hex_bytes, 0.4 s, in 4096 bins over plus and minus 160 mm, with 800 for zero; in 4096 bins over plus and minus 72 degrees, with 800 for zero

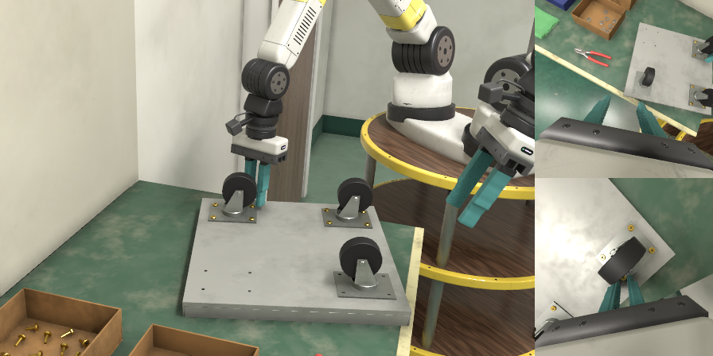R 7 605 1276, -3 100 -5, -86 0 52, 17. L 323 427 905, -41 91 -1, -2 0 100, 56. Camera 655, 2 40 92, 100 -6 0

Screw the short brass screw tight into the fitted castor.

80682980981E7FF5EAFFF8038008018008008007C8
